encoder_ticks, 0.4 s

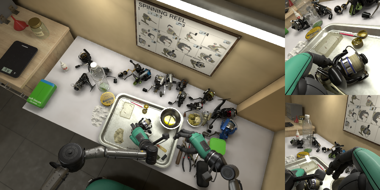R joints 94 72 -85 97 141 -44 -24, 546 -190 226, -10 63 -77, 80 51 31, 24, tips 15 27 124, 24 66 125, 6 66 125, -10 40 66, -21 39 60. L joints 78 2 -88 74 30 -107 131, 560 -17 24, 19 1 -98, -49 -86 -10, 96, tips 15 11 123, 24 -103 125, 6 -105 126, -10 -40 66, -22 -39 59. Torso joints 198. Base. Camera 399 -78 1039, 34 12 -93, 35 -94 0
3114,2862,1086,3152,3650,1545,1772,24,15,27,124,24,66,125,6,66,125,-10,40,66,-21,39,60,2938,2069,1045,2885,2395,826,3537,96,15,11,123,24,-103,125,6,-105,126,-10,-40,66,-22,-39,59,198,0,0,2048

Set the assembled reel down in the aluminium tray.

3114,2862,1086,3152,3651,1545,1772,23,15,28,124,23,66,125,6,66,125,-10,40,65,-21,39,60,2938,2069,1045,2885,2394,826,3537,87,15,1,124,24,-101,125,7,-100,125,-10,-40,66,-21,-39,59,198,0,0,2048
